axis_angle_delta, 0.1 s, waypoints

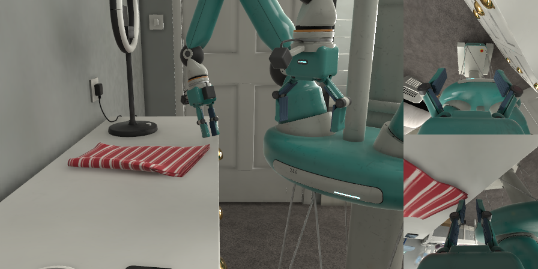R 208 -364 848, 4 36 -93, -100 9 -1, 23. L 393 71 972, 0 0 -100, 0 -100 0, 96. Camera 951 409 1127, -65 -71 -26, -73 68 -1

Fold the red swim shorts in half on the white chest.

right position: 1.2 -1.0 2.4; rotation: -0.54 0.13 0.83 0.6; gripper: 4.0
left position: 0.0 0.0 0.0
